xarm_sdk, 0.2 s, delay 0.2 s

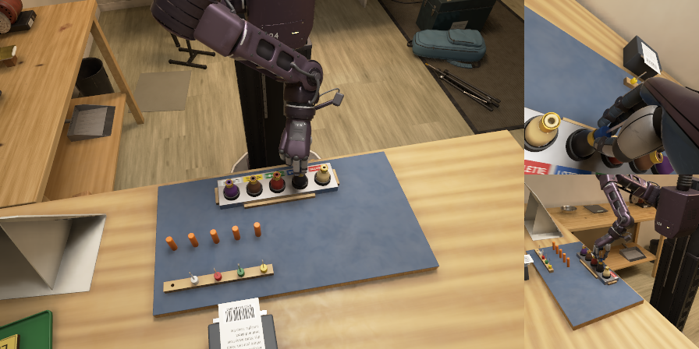R 464 -24 108, 2 -1 -100, 95 -32 2, 9, tips 13 26 105, 20 48 106, 6 47 105, -8 36 47, -18 35 43. Base. Camera 914 -144 719, -59 4 -81, 15 99 -6
arm.set_servo_cartesian([464.2, -23.9, 108.2, 178.8, 0.0, 71.0])
arm.set_gripper_position(99)
arm.move_thumb(13.0, 25.7, 104.9)
arm.move_index(20.1, 47.8, 106.4)
arm.move_middle(5.7, 47.5, 105.4)
arm.move_ring(-8.2, 35.7, 47.4)
arm.move_little(-18.2, 34.7, 43.0)
base.move(0.0, 0.0, 0.0)

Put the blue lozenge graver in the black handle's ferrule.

arm.set_servo_cartesian([461.7, -23.9, 122.3, 178.7, 0.0, 71.0])
arm.set_gripper_position(168)
arm.move_thumb(12.9, 22.7, 104.8)
arm.move_index(19.4, 52.3, 106.1)
arm.move_middle(5.6, 52.2, 105.2)
arm.move_ring(-8.3, 35.8, 47.2)
arm.move_little(-18.0, 34.7, 42.9)
base.move(0.0, -0.1, 0.0)
